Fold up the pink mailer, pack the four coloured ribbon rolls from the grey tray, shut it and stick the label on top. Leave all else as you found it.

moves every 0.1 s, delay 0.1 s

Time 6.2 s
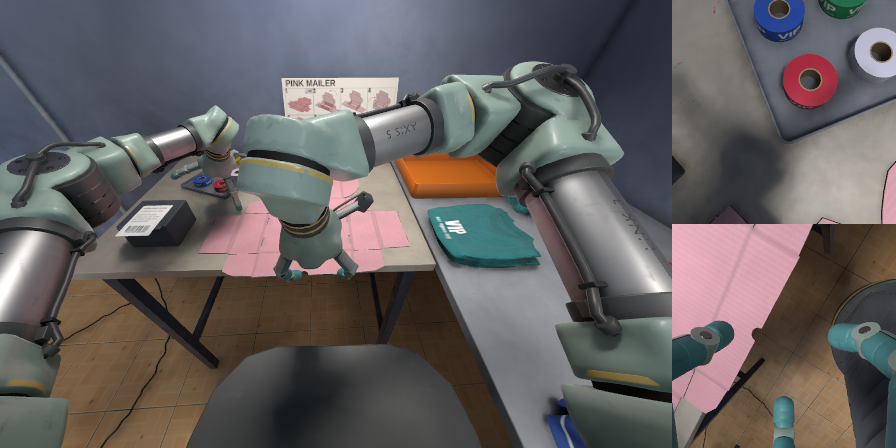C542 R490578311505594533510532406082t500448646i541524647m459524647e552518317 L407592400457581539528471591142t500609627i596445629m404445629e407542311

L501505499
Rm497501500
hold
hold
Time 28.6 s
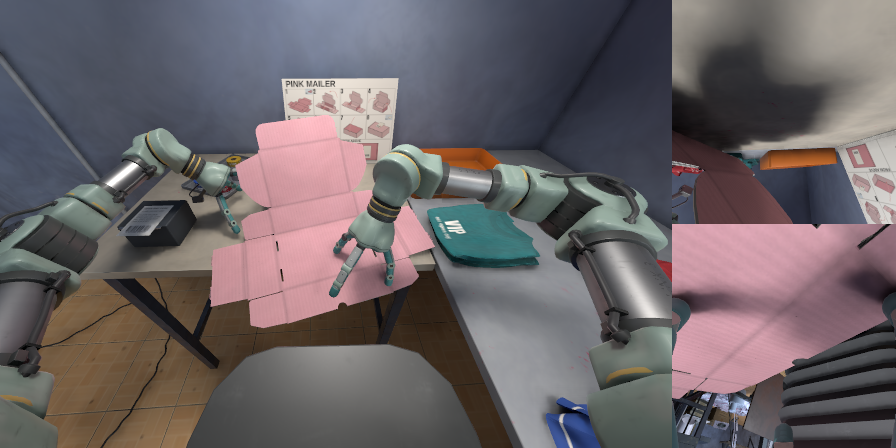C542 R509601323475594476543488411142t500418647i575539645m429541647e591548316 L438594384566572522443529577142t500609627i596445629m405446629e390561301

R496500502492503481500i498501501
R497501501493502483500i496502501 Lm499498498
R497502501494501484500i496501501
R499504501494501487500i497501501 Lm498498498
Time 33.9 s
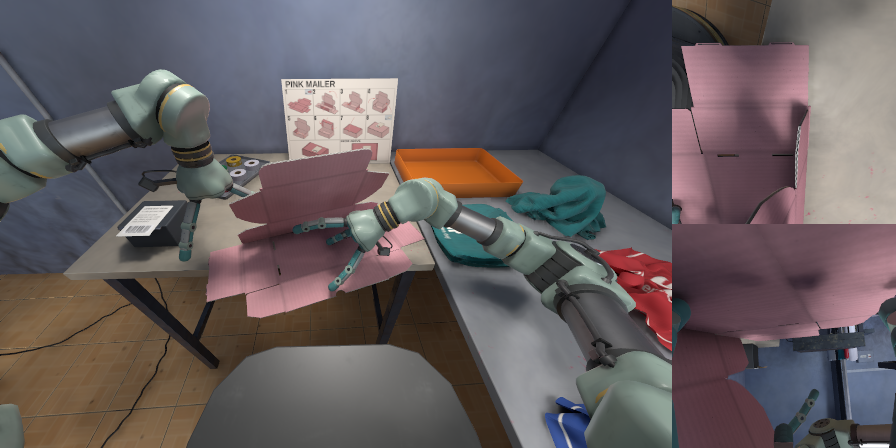C542 R491595333417555490478453414142t500419647i571541647m429541647e600579307 L436582340494600499424496564142t500609627i596445629m405445629e386533296

L509536499498501504500
Rt500495498 L508529499
L507523497
L505516496m500496498
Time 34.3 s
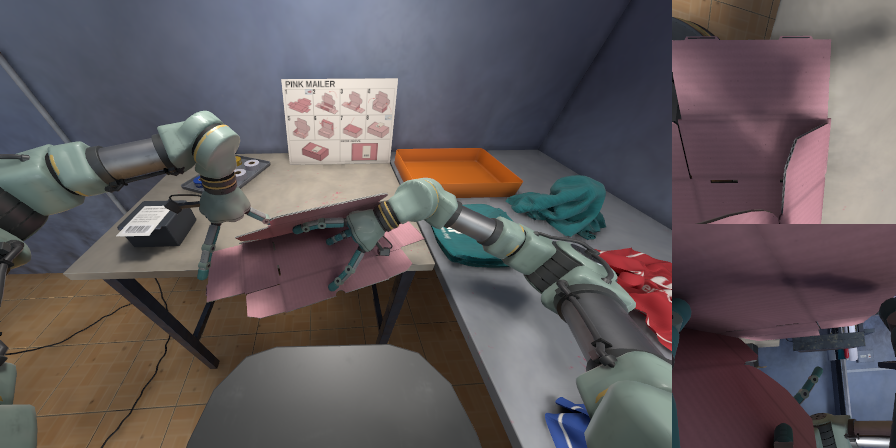C542 R491595333417555491478453414142t500419647i571541647m429541647e600579307 L440595339489599497424494564142t500609627i596445629m403446628e389541300

Rm500501500 L502512499
Rt500496498 L495505508498502502500m502496499
L486497518499502499500
Rt500496498 L479497526499502494500m504496501
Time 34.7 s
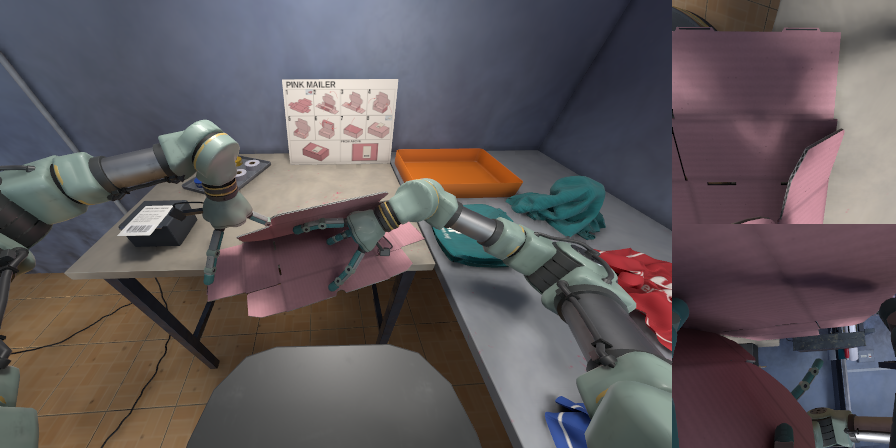C542 R492595333417555491478453414142t500418647i571541647m429541647e601579307 L440597340493600498423496564142t500609627i596445629m401445626e388543300

L476500529499501489500
L478507531495500486500m500498499
Rt500494498 L479511532492500486500m500500499
R499508497494500500500t500494498 L480510530490504493500
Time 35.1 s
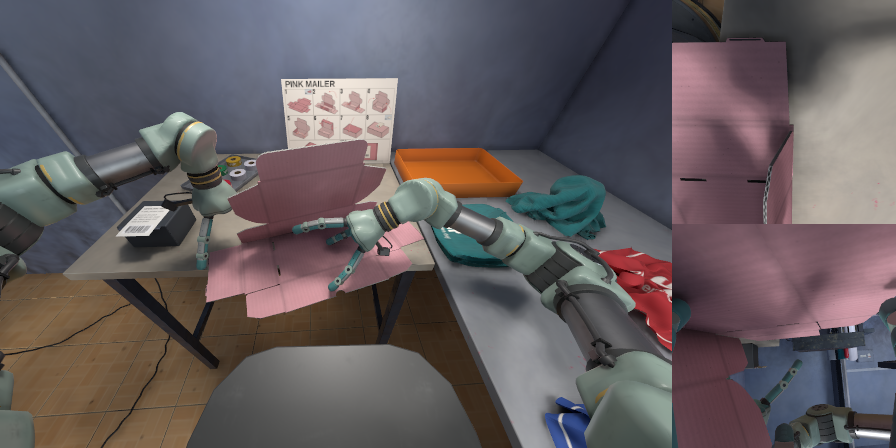C542 R491595333417555490478453414142t500419646i571541647m429541647e601579307 L432598351508599494424510564142t500609627i596445629m406442628e386546299

L478504526491510502500m498501499
L477497521493514510500m496501498
L475492517496515514500
L474488510499512517500
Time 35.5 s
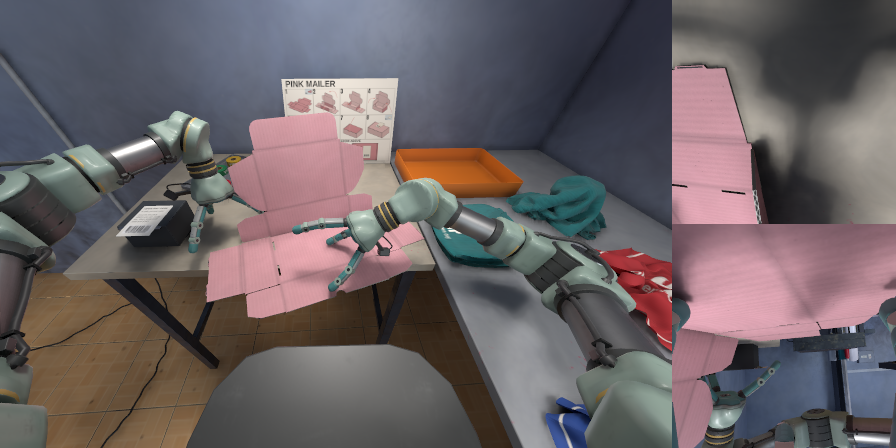C542 R491595333417555491478453414142t500419647i571541647m429541647e601579307 L423600360504598481432516571142t500609627i596445629m405444629e396541306

L473484504503509518500
L472481495505503517500
Rt500495498 L471478487506498513500
L469476480506493508500
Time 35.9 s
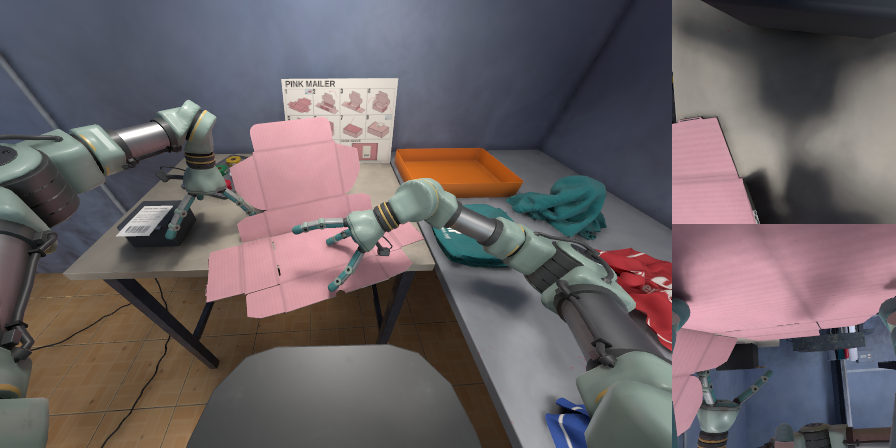C542 R491595333417555491478453414142t500419647i571541647m429541647e600579307 L414595361484597484437502578142t500609627i596445629m405445629e397535305

L469476477505491505500
L478483482504493502500
hold
L498498498
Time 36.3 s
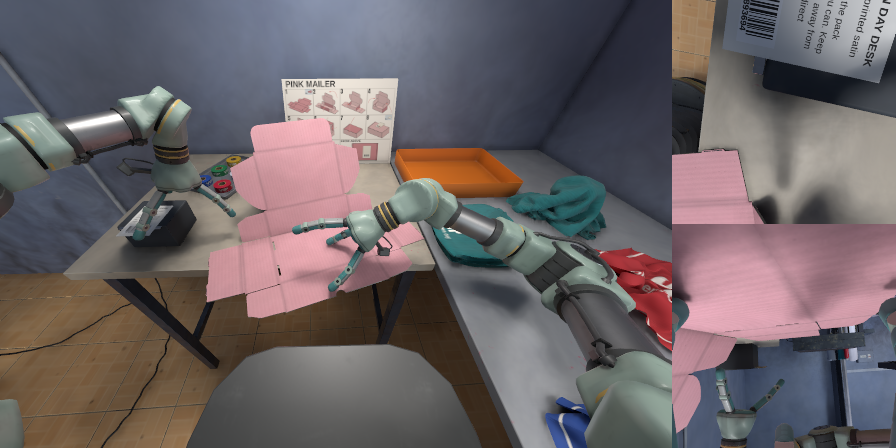C542 R491595333417555491478453414142t500418646i571541647m429541647e601579307 L403587354477597489430491571142t500609627i596445629m405445629e387530296

Rt500496499
Rt500496499
Rt500496499 L501499499
hold
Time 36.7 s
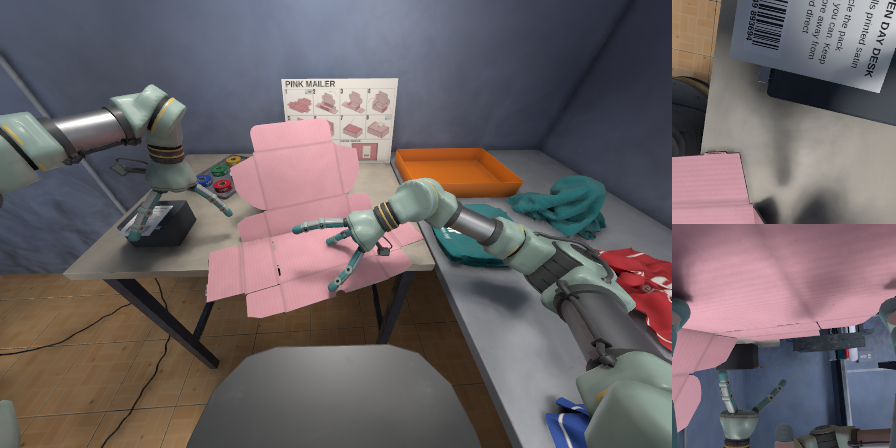C542 R491595333417555491478453414142t500419647i571541647m429541647e600579307 L403586354477597489430491571142t500609627i596445629m405445629e387530296

R500503496 L503500489500499500500
R503493492494500499500 L509502469502497499500
R506486489495501498500t500501500i496498501m504498501 L515504451504495498500
R507483488497502496500t500512504i485491505m515491505 L521505444505494498500
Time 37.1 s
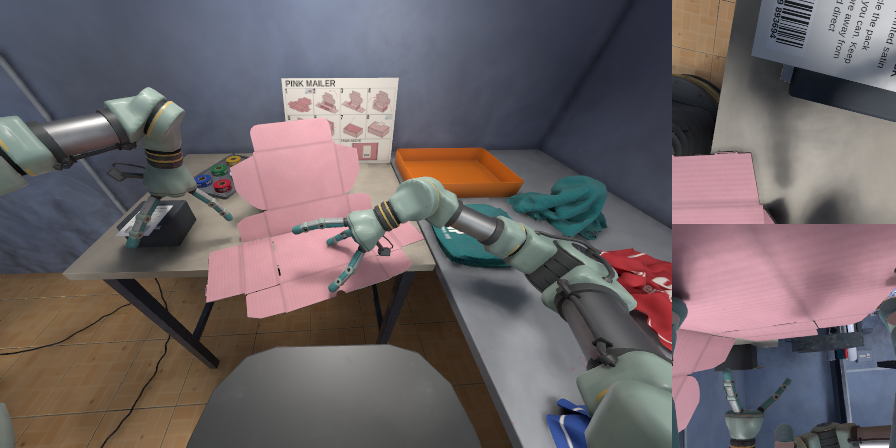C542 R492593330418556489478451416142t500417646i570541647m430541647e601578306 L406588344478597490428491569142t500609627i596445629m405445629e381531289

R506486489501503494500t500522505i473484506m527484506 L528506451504495498500
R505494490503504492500t500500499i502501498m498501498 L537508466502496498500
R504499491504504490500t500495496i508504495m492504495 L547510483
R503501491504504490500t500494496i510506495m490506495 L555512498500499499500
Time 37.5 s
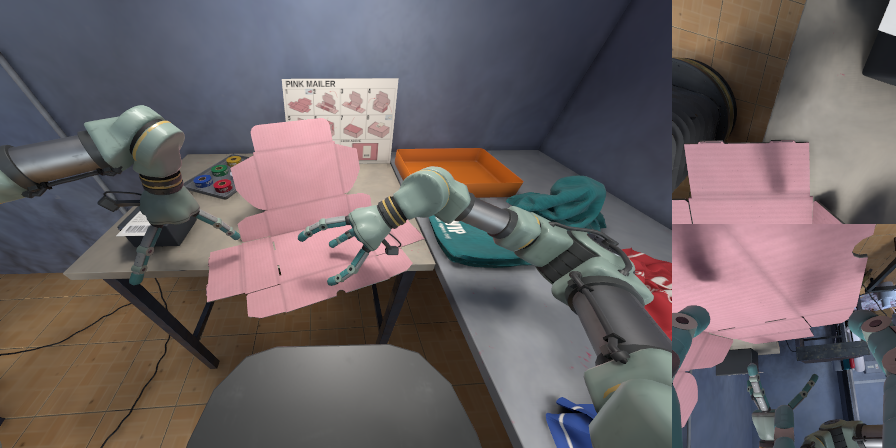C542 R494590328424564494469456416128t500425648i561535649m439535649e603572308 L418591331481598494424489564142t500609627i596445629m405445629e378535288

R503501491504504490500t500502499i502501498m498501498 L560512506500499499500
R503501490505504490500t500505500i498499500m501499500 L559513509
R503500490505504490500t500516501i484491502m516491502 L553514508500500498500
R502500490505504490500t500504500i499499500m501500500 L541518506
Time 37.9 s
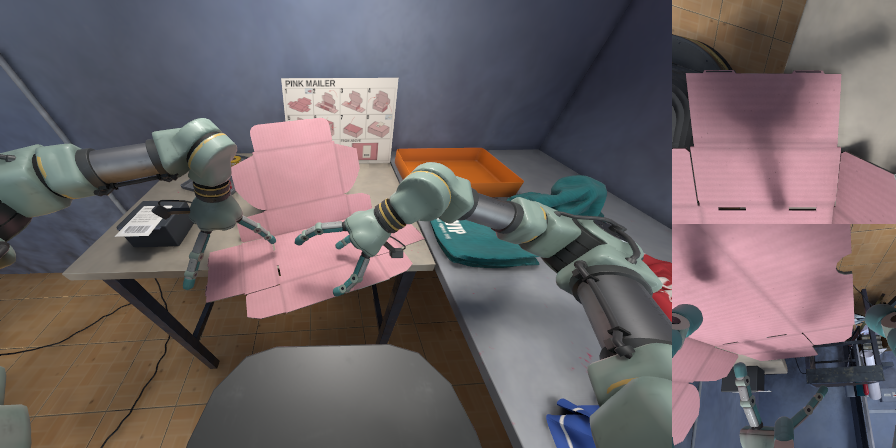C542 R495591324432574502460466415120t500432647i559534648m441534648e602565309 L439596334481598493424490564142t500609627i596445629m405445629e390538300

R502501490505504490500t500501500i499499499m501500499 L527520503
R502501490506504491500t500497499i502501498m498501498 L512521501
R502501490506504491500t500501500i499499499 L502520499
R502501490505504491500t500504499i497498499m502498499 L495517497
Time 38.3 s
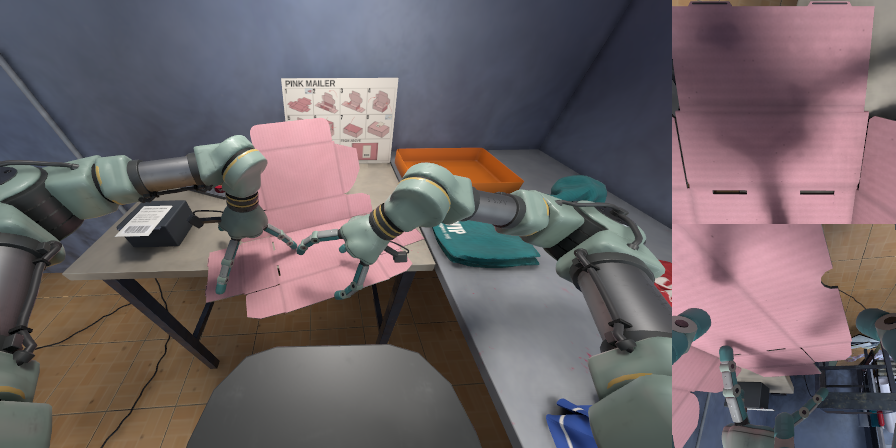C542 R497592321442581511452477415116t500434647i557532647m443533647e599559312 L446604335482598493424491564142t500609627i596445629m404445628e395544305

R501501490505504490500t500505500i496498500m504498500 L493514496
R502502490505504490500i496498500m504498500 L491516495
R502502491506505490500t500502500i495498500m505497500 L492516496m503502503
R502502492506505491500t500502500i496498500m504497500 L493514496
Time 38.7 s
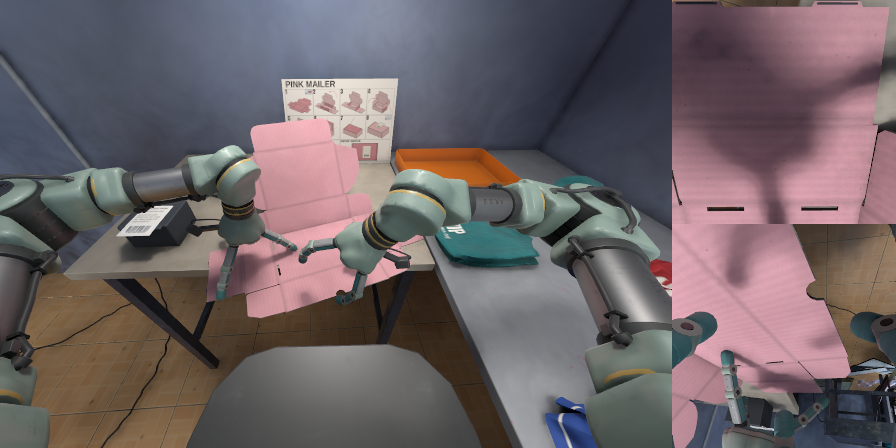C542 R498594319453586520445489417106t500438647i552530647m447531647e594553315 L444607335487599496423493564142t500609627i596445629m400442623e391548303

R501501491506504491500t500507500i496498500m504497500 Lm507504507
R502502491506504491500t500503500i496498500m504498500 L497509497m509506509
R502503491506505490500t500508500i496497500m505498500 Lm510506510
R500505493506505491500t500502500i496497500m505498500 Lm511507511
